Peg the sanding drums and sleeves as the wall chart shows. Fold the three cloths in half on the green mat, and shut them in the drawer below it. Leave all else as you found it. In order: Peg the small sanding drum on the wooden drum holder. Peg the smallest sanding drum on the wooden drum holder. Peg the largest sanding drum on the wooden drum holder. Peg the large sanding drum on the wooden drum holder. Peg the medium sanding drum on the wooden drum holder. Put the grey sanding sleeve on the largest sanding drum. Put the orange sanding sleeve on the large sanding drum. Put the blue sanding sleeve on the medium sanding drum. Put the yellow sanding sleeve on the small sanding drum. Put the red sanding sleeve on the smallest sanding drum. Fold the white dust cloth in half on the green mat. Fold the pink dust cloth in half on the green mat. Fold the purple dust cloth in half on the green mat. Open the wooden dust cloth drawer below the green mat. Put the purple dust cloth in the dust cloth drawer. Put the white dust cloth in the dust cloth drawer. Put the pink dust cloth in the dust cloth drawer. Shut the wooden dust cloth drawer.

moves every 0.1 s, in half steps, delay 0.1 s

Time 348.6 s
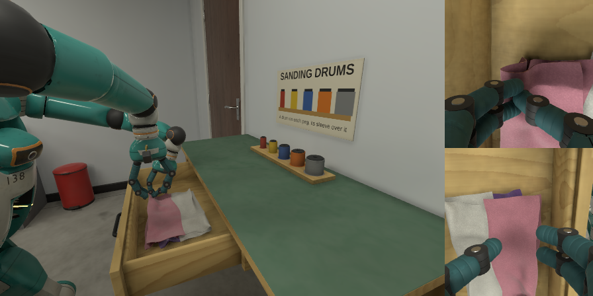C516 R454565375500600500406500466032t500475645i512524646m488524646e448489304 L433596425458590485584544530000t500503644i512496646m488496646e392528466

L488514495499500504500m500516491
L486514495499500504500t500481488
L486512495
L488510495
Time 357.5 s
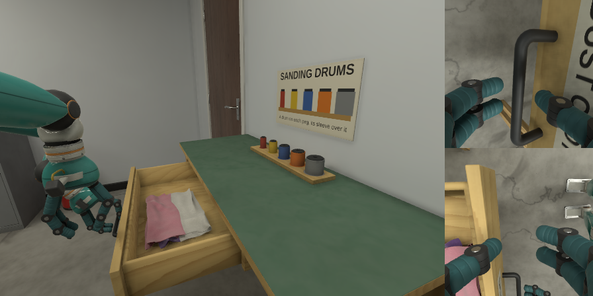C516 R430566340500600500406500465032t500475645i512524646m488524646e424489268 L410603391549585518580448529030t500524645i512477647m488477646e347534445

L511520503
L509516502
L504510501
L502504501
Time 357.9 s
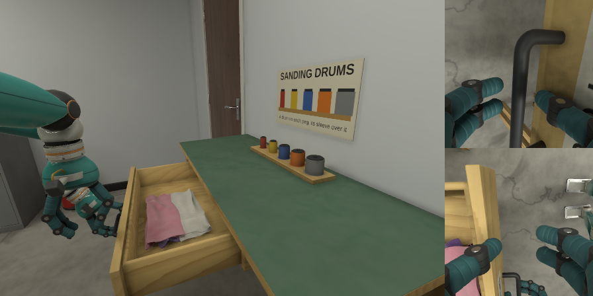C516 R430566340500600500406500465032t500475645i512524646m488524646e424489268 L412607392549585518580448529030t500524645i512477647m488477646e348536444

hold
hold
Lt500496500i500505500m500505500
hold
Lt500496500i500505500
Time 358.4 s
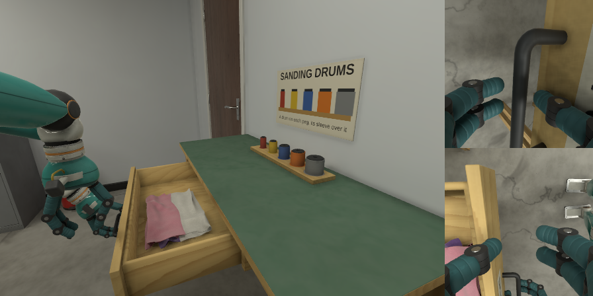C516 R430565340500600500406500465032t500475645i512524646m488524646e424489268 L413608392550585518580447529026t500522645i512479647m488479646e347536444

Lt500496500i500505500m500505500
Lt500496500i500505500m500505500
Lt500496500i500505500
Lt500496500i500505500m500505500
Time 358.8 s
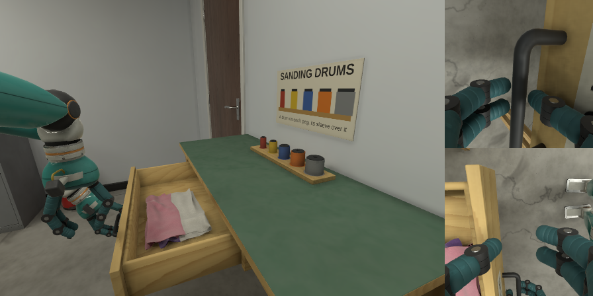C516 R430565340500600500406500465032t500475645i512524646m488524646e424489268 L413608392549585518580448529015t500517645i512485647m488485646e348536444

Lt500496500i500505500m500505500
Lt500496500i500505500m500505500
Lt500496500i500505500m500505500
Lt500496500i500505500m500505500
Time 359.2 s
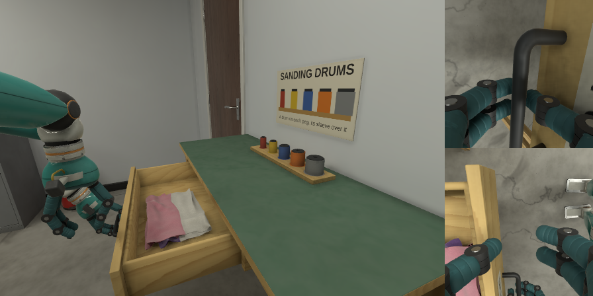C516 R430565340500600500406500465032t500475645i512524646m488524646e424489268 L413608392549585518580448529005t500512645i512491647m488490647e348536444

Lt500496500i500505500m500505500
Lt500496501
Lt500496501
Lt500495498i500505498m500505498
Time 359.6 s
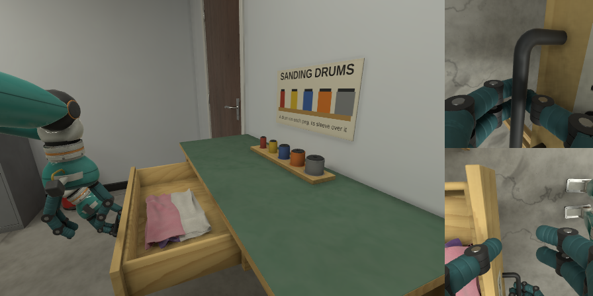C516 R430565340500600500406500465032t500475645i512524646m488524646e424489268 L413608392549585518580448529000t500507646i512496647m488495647e348536444

Lt500489494i500509496m500510496
Lt500487493i500511495m500511495
Lt500485492i500514494m500513494
Lt500491496i500508497m500507497
Lt500498499i500502499m500502500
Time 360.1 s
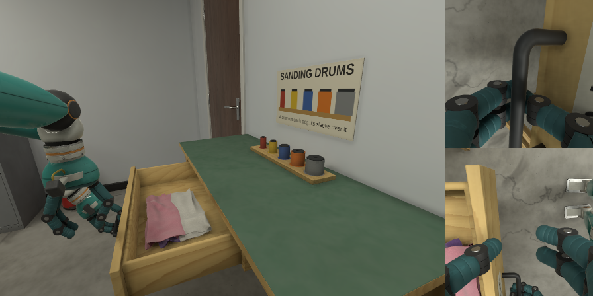C516 R430566340500600500406500465032t500475645i512524646m488524646e424489268 L413608392549585518580448529000t500506645i512498646m488498646e348536444

Lt500499499i500501499m500501500
Li500501499m500501500
Lt500498499
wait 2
Lt500498499i500499499m500500499
Li500499500
Lt500497499i500501499
L502500501i500504499m500502499
L507500502i500504500
L511500503501500498500i500501500m500501500
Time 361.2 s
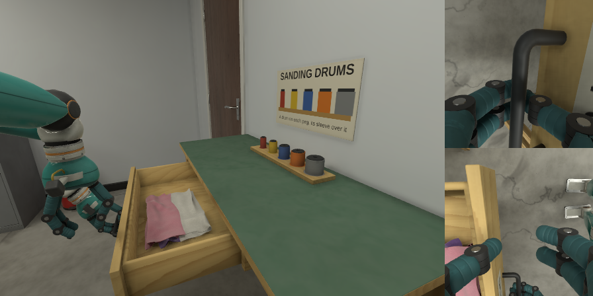C516 R430565340500600500406500465032t500475645i512524646m488524646e424489268 L413608392549585518580448529000t500506645i512498646m488497646e348536444

L514500505
L519500507t500498499
L523498510
L532498512
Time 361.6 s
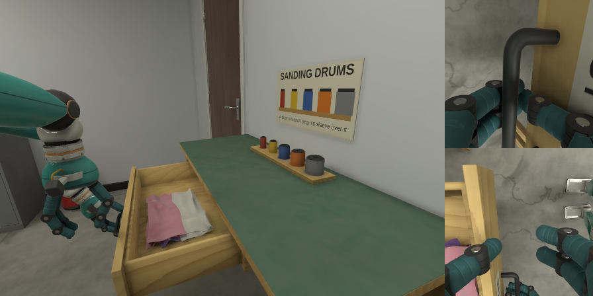C516 R430565340500600500406500465032t500475645i512524646m488524646e424489268 L416608393550584518580446528000t500505645i512497646m488497646e348536444

L537498515499500498500
L542498518e515488494
L544498519501498498500e518488491
L546498519
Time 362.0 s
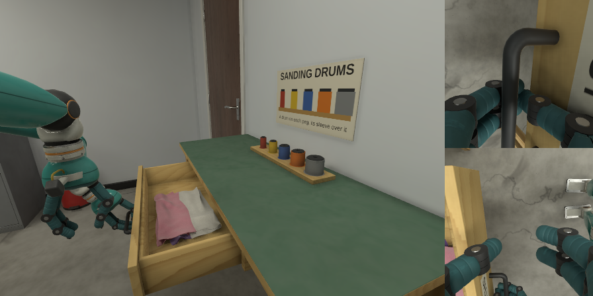C516 R430565340500600500406500465032t500475645i512524646m488524646e424489268 L423608396551584518579445528000t500505645i512497646m488497646e350535443

L546500517499500498500
L548498518
L546498519499500498500
L546498519501500498500
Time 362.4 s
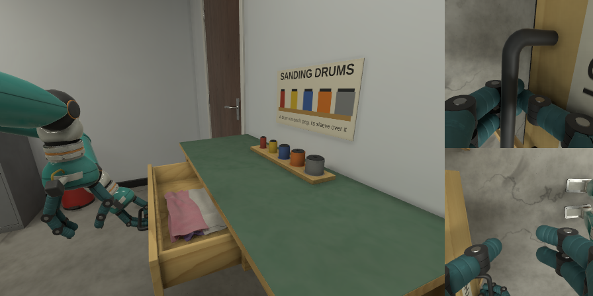C516 R430565340500600500406500465032t500475645i512524646m488524646e424489268 L433608399553583519578444528000t500505645i512497646m488497646e353534440

L546498519
L546498519499500498500
L546498519
L546498519501498498500e521492484
